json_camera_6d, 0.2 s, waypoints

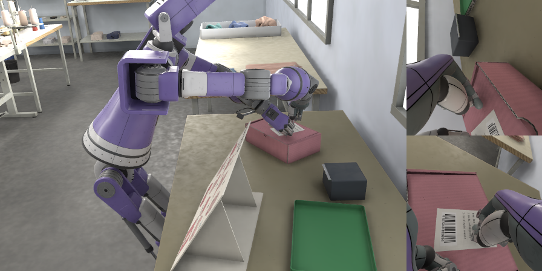R 346 -33 1626, -10 95 30, 15 -29 95, 0, tips 16 58 114, 21 42 64, 6 40 64, -10 38 59. L 326 -2 1576, 63 50 60, -44 -41 80, 0, tips 9 -52 119, 20 -34 116, 6 -44 66, -10 -42 59. Base. Camera 1579, -5 -90 -43
{"right": {"position": [0.346, -0.033, 1.626], "rotation": [-0.984, -0.138, 0.109, 0.145, -0.287, 0.947], "gripper": 0.000, "thumb": [0.016, 0.058, 0.114], "index": [0.021, 0.042, 0.064], "middle": [0.006, 0.040, 0.064], "ring": [-0.010, 0.038, 0.059]}, "left": {"position": [0.326, -0.002, 1.576], "rotation": [-0.643, 0.765, 0.038, -0.438, -0.408, 0.801], "gripper": 0.000, "thumb": [0.009, -0.052, 0.119], "index": [0.020, -0.034, 0.116], "middle": [0.006, -0.044, 0.066], "ring": [-0.010, -0.042, 0.059]}, "base": [0.000, 0.000, 0.000]}

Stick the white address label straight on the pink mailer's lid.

{"right": {"position": [0.360, -0.031, 1.620], "rotation": [-0.987, -0.085, 0.134, 0.155, -0.339, 0.928], "gripper": 0.000, "thumb": [0.016, 0.061, 0.112], "index": [0.021, 0.042, 0.064], "middle": [0.006, 0.039, 0.065], "ring": [-0.010, 0.038, 0.059]}, "left": {"position": [0.326, 0.002, 1.576], "rotation": [-0.644, 0.764, 0.038, -0.437, -0.408, 0.801], "gripper": 0.000, "thumb": [0.011, -0.044, 0.124], "index": [0.022, -0.046, 0.121], "middle": [0.006, -0.044, 0.064], "ring": [-0.010, -0.043, 0.056]}, "base": [0.000, 0.000, 0.000]}
